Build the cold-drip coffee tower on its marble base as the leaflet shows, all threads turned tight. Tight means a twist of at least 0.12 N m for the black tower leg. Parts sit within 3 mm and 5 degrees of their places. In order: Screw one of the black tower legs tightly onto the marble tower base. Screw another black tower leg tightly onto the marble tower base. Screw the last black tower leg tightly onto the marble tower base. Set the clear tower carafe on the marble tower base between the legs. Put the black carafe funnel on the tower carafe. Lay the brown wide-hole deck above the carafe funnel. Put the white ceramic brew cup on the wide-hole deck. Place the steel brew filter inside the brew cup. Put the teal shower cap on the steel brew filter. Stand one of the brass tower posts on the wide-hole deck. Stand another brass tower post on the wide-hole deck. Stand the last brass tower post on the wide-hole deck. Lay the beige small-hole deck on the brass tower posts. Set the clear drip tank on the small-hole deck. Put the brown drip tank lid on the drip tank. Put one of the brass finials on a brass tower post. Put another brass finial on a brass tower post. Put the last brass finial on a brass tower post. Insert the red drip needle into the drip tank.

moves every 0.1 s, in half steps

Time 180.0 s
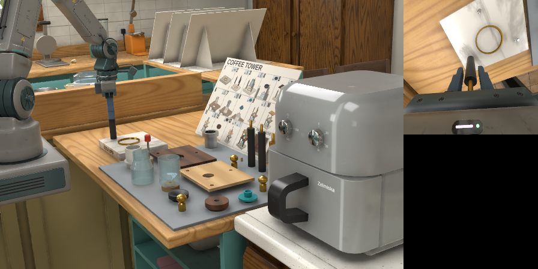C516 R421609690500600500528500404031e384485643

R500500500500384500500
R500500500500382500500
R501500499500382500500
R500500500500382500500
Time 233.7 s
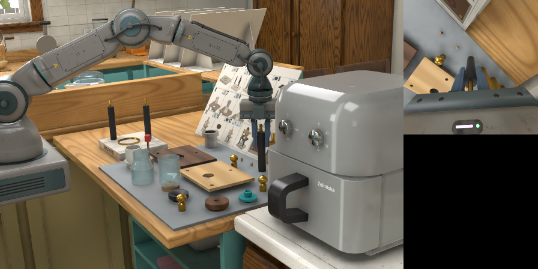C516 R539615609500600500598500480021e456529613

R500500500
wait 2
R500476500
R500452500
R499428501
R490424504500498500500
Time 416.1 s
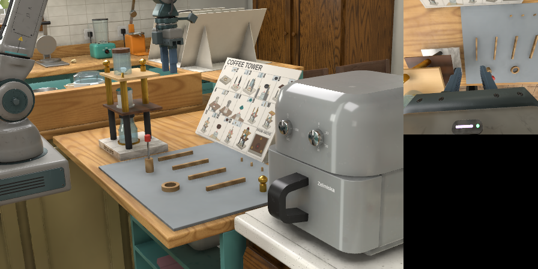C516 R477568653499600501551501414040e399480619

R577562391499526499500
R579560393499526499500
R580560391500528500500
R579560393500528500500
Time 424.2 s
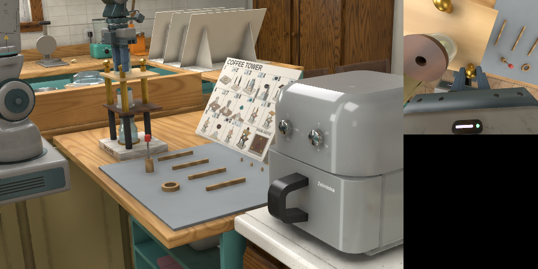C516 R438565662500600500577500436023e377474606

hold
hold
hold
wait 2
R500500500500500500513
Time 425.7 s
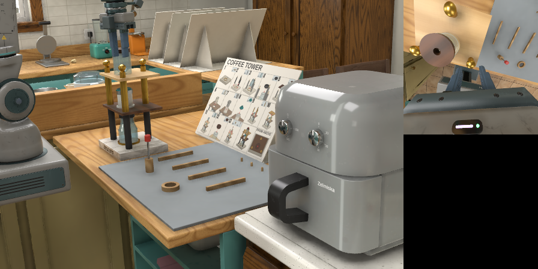C516 R438552662500600500577500436036e374474603

R511464483500504500503
R522492471500512500500
R533524454500520500500
R540550438500528500500
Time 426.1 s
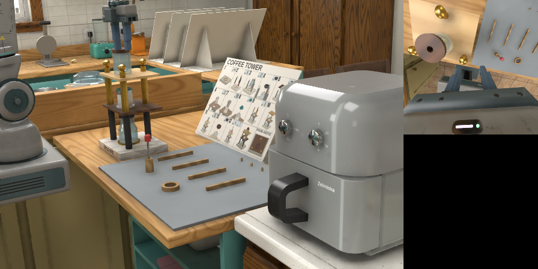C516 R442549656500600500572500431039e373474602

R545574427500532500500
R544592423500534500500
R541604423500534500500
R537608424500536500500
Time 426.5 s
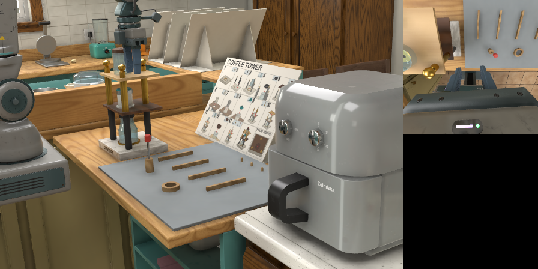C516 R450567641500600501554501416039e377474604

R534608422500536500500
R531608422500536500500
R526600425500534500500
R520590433499532499500
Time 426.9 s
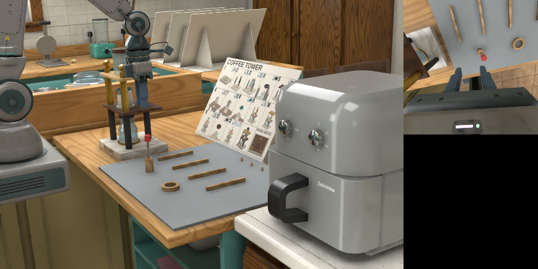C516 R456588626499600501531501405039e389476608

R515576450499524499500
R508560472
R504538487500504500500
R501516496
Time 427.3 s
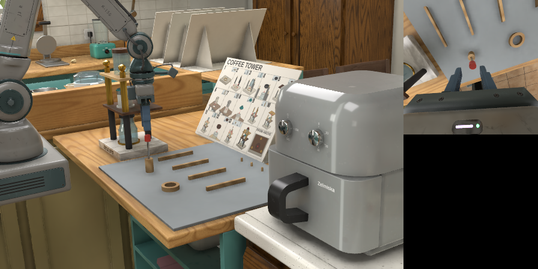C516 R458601619499600500521500402039e398478610

R500504500
hold
hold
R500514497
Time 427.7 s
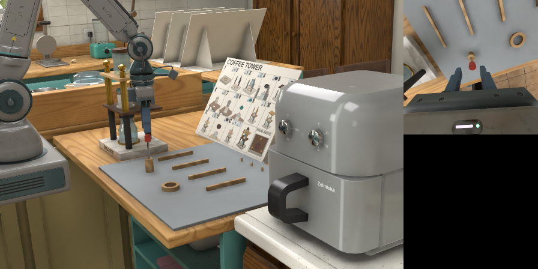C516 R458601619500600500521500402039e398478610

R501528493
R503538494
R501532499
R500520500
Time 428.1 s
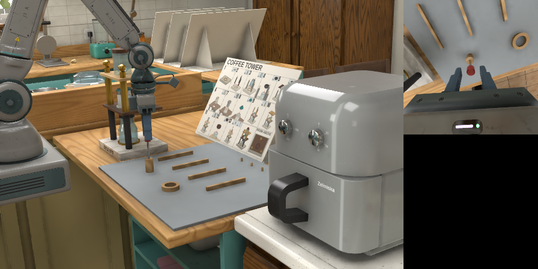C516 R459607618499600500521500402039e403480612

hold
hold
R500500500501500499462
hold
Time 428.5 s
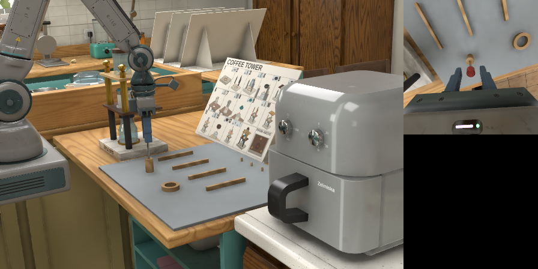C516 R459608618500600500521500402027e404481612

hold
hold
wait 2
R500476500
R500450500
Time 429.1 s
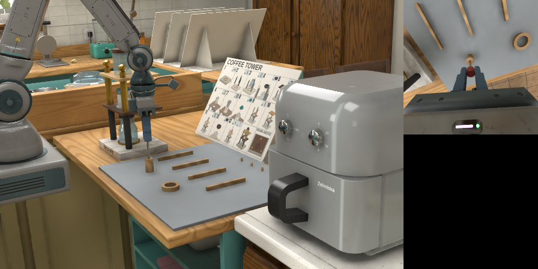C516 R458607618500600501521501402017e403480612

R499428501
R497420506
R493414521499494501500
R488408538499486501500
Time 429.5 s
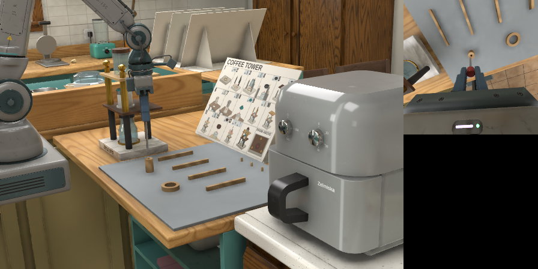C516 R458592619500600501522501402017e391476607

R481396560500478500500
R477386573500474500500
R474382578500474500500
R473382580500474500500
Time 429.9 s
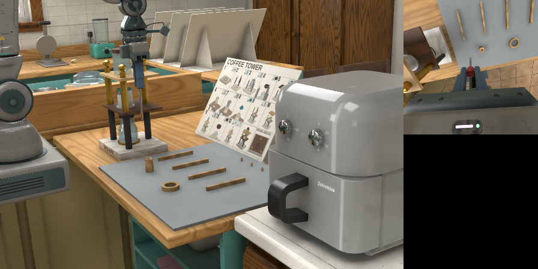C516 R454570633501600500538500407017e379474603

R472380578500472500500
R472380578500472500500
R472382578501472501500
R470382580501474501500
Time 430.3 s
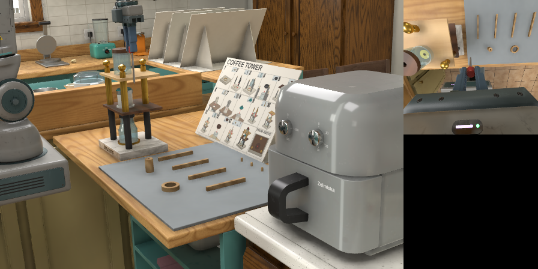C516 R448545648501600501555500416017e374474602

R469384581500472500500
R466390584500472500500
R466412587500474500500
R466436587501478501500
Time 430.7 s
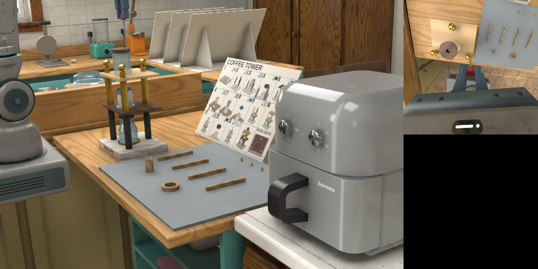C516 R442524665501600501569500428017e376474605

R466466581501480501500
R470490571500484500500
R481514548500490500500
R491526527
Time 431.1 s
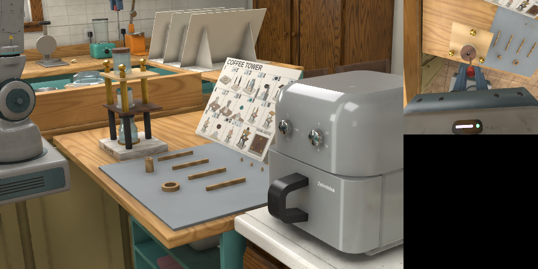C516 R436520679501600500577500436017e380475611

R497522509501498501500
hold
hold
hold
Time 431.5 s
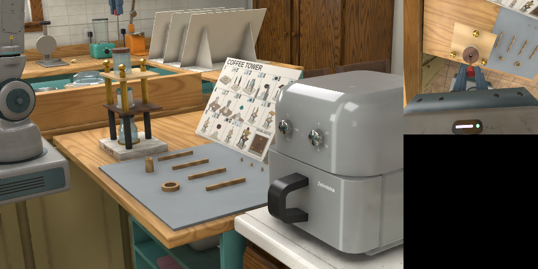C516 R435523680500600501577500437017e380475611

R501506501
R501514504
R500518503
R500520500
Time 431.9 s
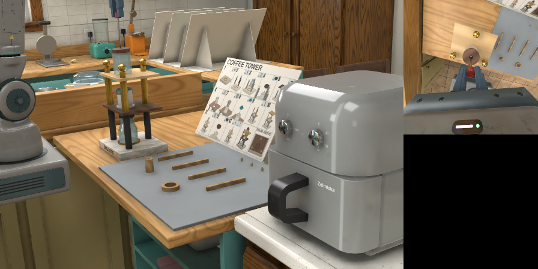C516 R435525680500600501577500437017e380475611

R500522497
R501528499
R500538500
R500548500
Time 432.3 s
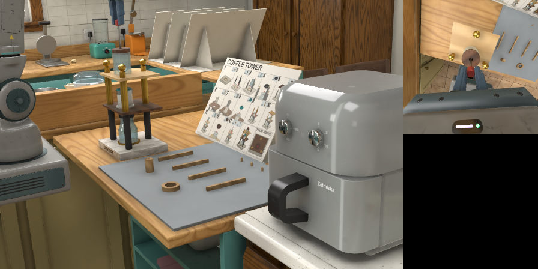C516 R435532680500600501577500437017e380475611

R500552500
R500550500
R500546500
R500540500
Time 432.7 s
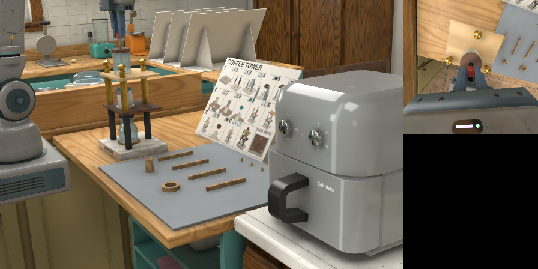C516 R435542680500600501577500436017e380475611

R500524500
hold
hold
hold
R500502500
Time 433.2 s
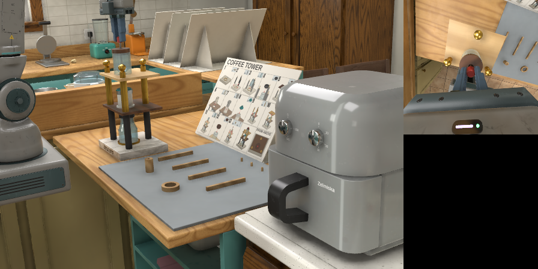C516 R435544680500600501577500436017e380475611

R500506500
R500510500
R500512500
R500512500
